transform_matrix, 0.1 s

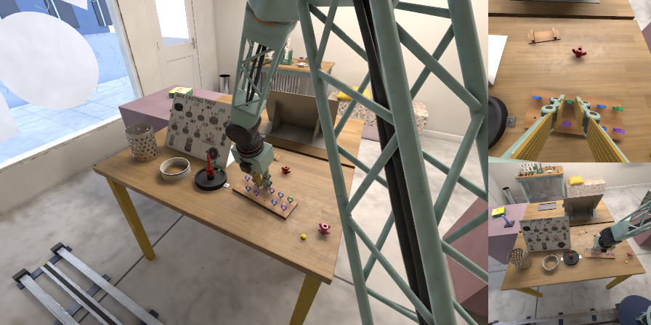R 733 147 53, 30 -23 -93, -60 -80 0, 27. Base. Camera 67 212 651, 80 1 -59, 2 -100 0
matrix: 0.740 -0.604 0.296 0.733 -0.560 -0.797 -0.225 0.147 0.372 0.001 -0.928 0.053; gripper: 0.027
base: 0.000 0.000 0.000

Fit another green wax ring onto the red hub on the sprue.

gripper: 0.000
